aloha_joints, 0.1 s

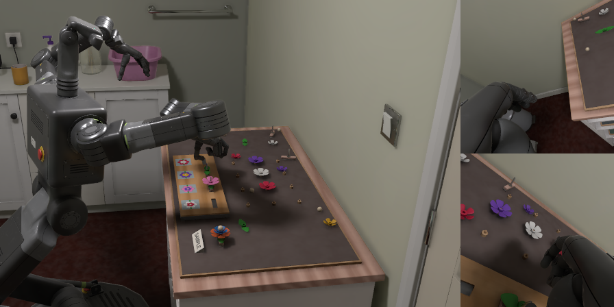R joints 115 33 -109 124 -121 98 -58, 470 -148 82, 10 -7 -99, 85 -51 12, 33, tips 15 14 109, 16 80 110, 6 44 74, -10 41 65, -21 40 59. L joints 118 79 -70 123 -91 94 -137, 401 338 264, 0 0 -100, -100 0 0, 96, tips 15 12 123, 21 -106 124, 4 -106 125, -13 -107 122, -28 -104 102. Torso joints 203. Base. Camera -379 -1551 893, 50 75 -43, 84 -54 2
[2.057, 1.384, -1.225, 2.138, -1.589, 1.648, -2.398, 1.00, 0.015, 0.012, 0.123, 0.021, -0.106, 0.124, 0.004, -0.106, 0.125, -0.013, -0.107, 0.122, -0.028, -0.104, 0.102, 2.007, 0.576, -1.908, 2.170, -2.110, 1.703, -1.017, 0.34, 0.015, 0.014, 0.109, 0.016, 0.080, 0.110, 0.006, 0.044, 0.074, -0.010, 0.041, 0.065, -0.021, 0.040, 0.059, 0.203, 0.000, 0.000, 0.000]

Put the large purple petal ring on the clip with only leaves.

[2.059, 1.383, -1.224, 2.137, -1.588, 1.649, -2.398, 1.00, 0.015, 0.012, 0.123, 0.021, -0.106, 0.124, 0.004, -0.106, 0.125, -0.013, -0.107, 0.122, -0.028, -0.104, 0.102, 2.034, 0.556, -1.883, 1.968, -2.059, 1.590, -1.217, 0.34, 0.016, 0.014, 0.110, 0.016, 0.080, 0.110, 0.006, 0.044, 0.074, -0.010, 0.040, 0.065, -0.021, 0.039, 0.060, 0.202, 0.000, 0.000, 0.000]
